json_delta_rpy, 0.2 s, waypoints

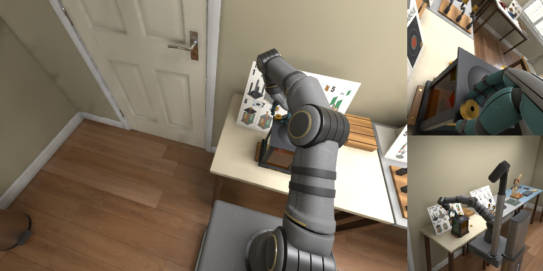R 529 29 196, -1 1 -100, -54 -84 0, 34, tips 12 16 105, 20 62 105, 5 63 105. Base. Head 16 56. Camera 9 178 748, 54 15 -83, 28 -96 0

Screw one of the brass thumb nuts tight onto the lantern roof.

{"arm": {"position": {"x": -0.8, "y": 0.4, "z": 0.5}, "rotation": {"roll": 0.0, "pitch": 0.0, "yaw": 30.0}, "thumb": {"thumb_x": 0.2, "thumb_y": -0.2, "thumb_z": 0.0}, "index": {"index_x": 0.0, "index_y": 0.1, "index_z": 0.0}, "middle": {"middle_x": -0.1, "middle_y": -0.1, "middle_z": 0.0}}, "base": {"forward": 0.0, "left": 0.1, "turn_left": 0.0}, "head": {"pan": -0.1, "tilt": 0.0}}
